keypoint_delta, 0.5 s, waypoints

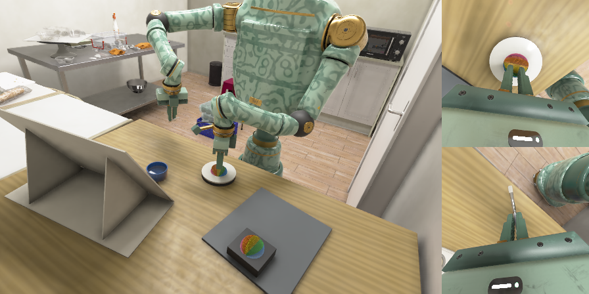R -163 451 903, -6 99 14, 94 1 34, 6. L 33 505 681, -1 100 -1, 9 1 100, 11. Base. Camera 554, 4 54 84, 100 -7 0

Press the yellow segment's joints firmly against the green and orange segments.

R500500500505500502494500498 L501480500500501505500501496 B500500500
